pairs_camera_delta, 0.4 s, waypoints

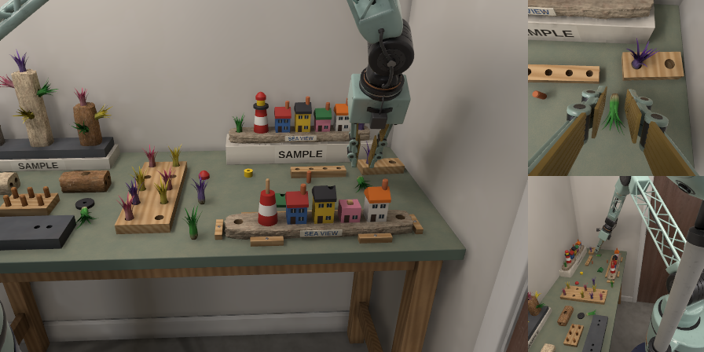R 255 -48 1092, 4 60 80, 100 3 -7, 31. Base. Camera 544, -1 -89 -46

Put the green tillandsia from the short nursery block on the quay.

position x=+1 y=+44 z=+23 rotation rx=-1.1 ry=-2.5 rz=-1.7 | base forward=+0 left=+0 turn_left=+0.0
